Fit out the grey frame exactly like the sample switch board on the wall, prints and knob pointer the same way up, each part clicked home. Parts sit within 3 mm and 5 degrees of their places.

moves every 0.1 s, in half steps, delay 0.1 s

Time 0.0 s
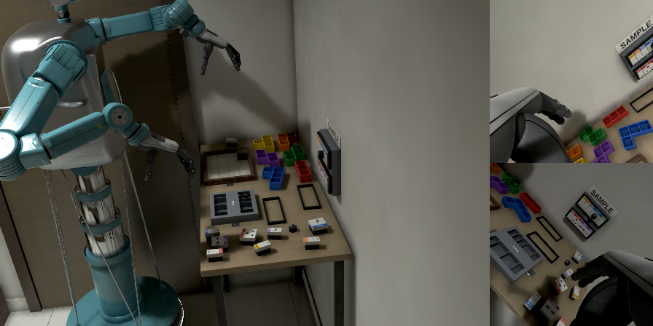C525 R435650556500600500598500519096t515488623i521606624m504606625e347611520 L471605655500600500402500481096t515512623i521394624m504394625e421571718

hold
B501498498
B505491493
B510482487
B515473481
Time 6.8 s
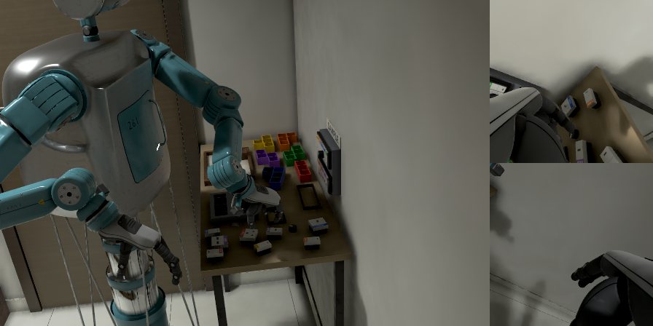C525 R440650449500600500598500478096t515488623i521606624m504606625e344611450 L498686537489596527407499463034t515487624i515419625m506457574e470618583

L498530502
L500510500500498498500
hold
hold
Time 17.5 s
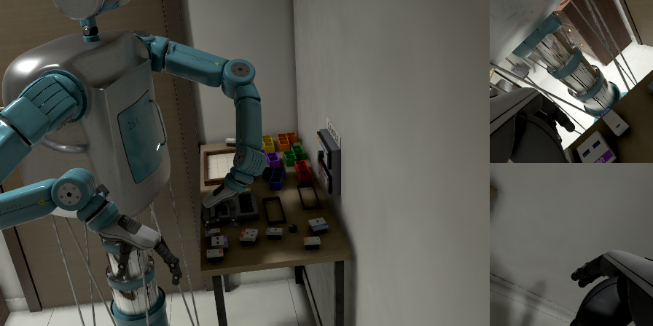C525 R440650448500600500598500478096t515488623i521606624m504606625e344611450 L465691548502600500600498508034t515487624i516419626m506456574e486602603

L498512490
hold
hold
L501520504500502500500
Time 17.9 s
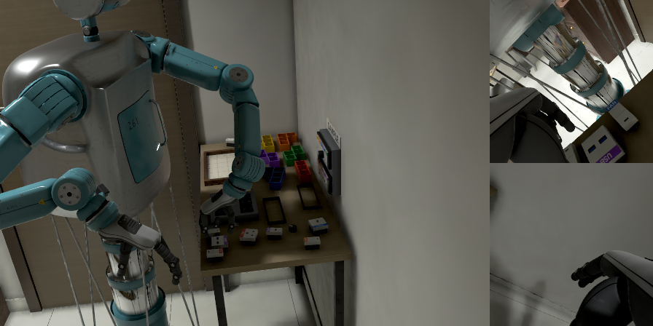C525 R440650449500600500598500478096t515488623i521606624m504606625e344611450 L465692546502600499600499508034t515487624i516419626m506456574e486604602

L501540506
L499542504
L498532500
L500522500
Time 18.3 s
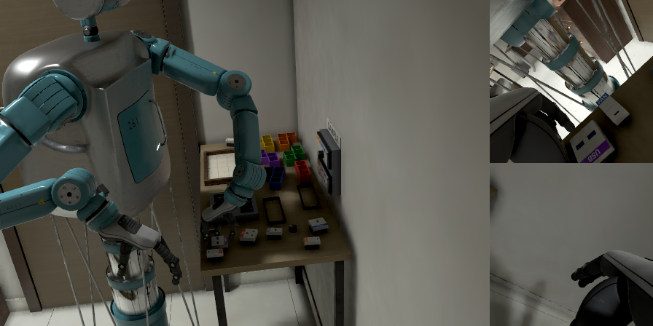C525 R440650449500600500598500478096t515488623i521606624m504606625e344611450 L465700547501600499600499508034t515487624i516419626m506456574e483609601

L502514500
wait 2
L500500500
hold
Lt500497500i500502499
Lt500495500i500505499
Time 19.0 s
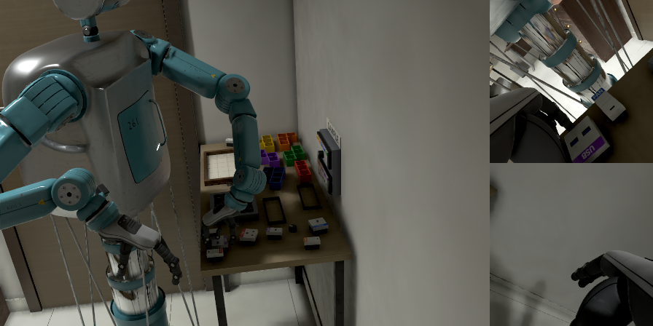C525 R440650449500600500598500478096t515488623i521606624m504606625e344611450 L465702547502600499600499507033t515487624i516420626m506456574e482610600

Li500505500
Lt500496500i500504500
Lt500496500i500504500
Lt500501500i499500500
Lt500494499i500507499m500500499
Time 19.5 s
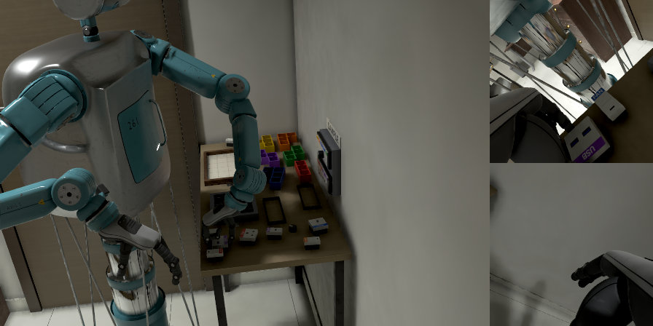C525 R440650449500600500598500478096t515488623i521606624m504606625e344611450 L465702547501600499600499508027t515482624i515425625m506456574e482610600

Lt501486498i502514498m500500497
L500494500t501480496i502519496
L500464500m500500497
L503436505t501480496i502520496m500500497
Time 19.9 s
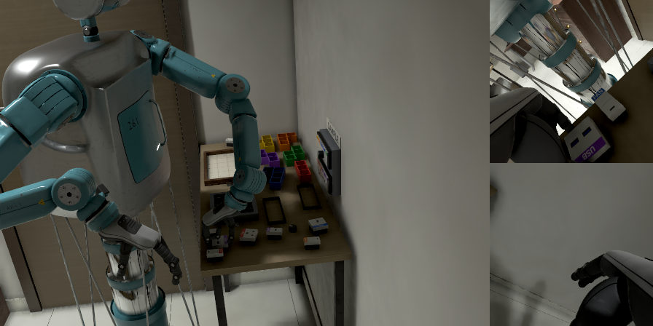C525 R440650449500600500598500478096t515488623i521606624m504606625e344611450 L465701547501600499600499508024t515481624i515427625m506456571e483608601

L518440527m500500497
L533462548m500500497
L542484569500500500500i502519495m500500497
L541496581
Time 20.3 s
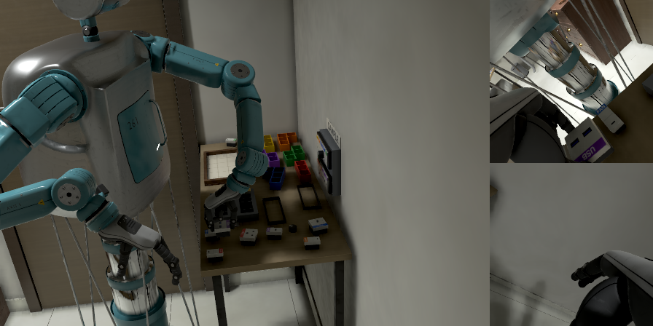C525 R440650449500600500598500478096t515488623i521606624m504606625e344611450 L470690554502600499600498508024t515481624i515427626m506456567e488600612

L528500588m500500497
L512500592
L494500592500500498500e498476576
L477502589m500499498
